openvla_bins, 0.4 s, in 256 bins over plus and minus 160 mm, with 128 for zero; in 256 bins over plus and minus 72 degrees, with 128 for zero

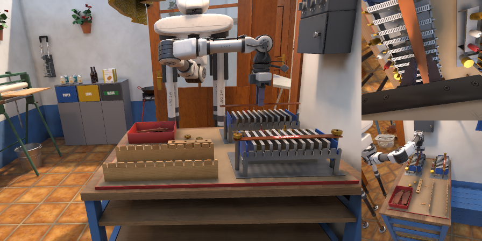R 318 -73 962, 5 96 28, -4 29 -96, 21. Base. Camera 391, -5 -96 -29

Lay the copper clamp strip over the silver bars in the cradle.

134 130 131 128 128 128 0 128 128 128
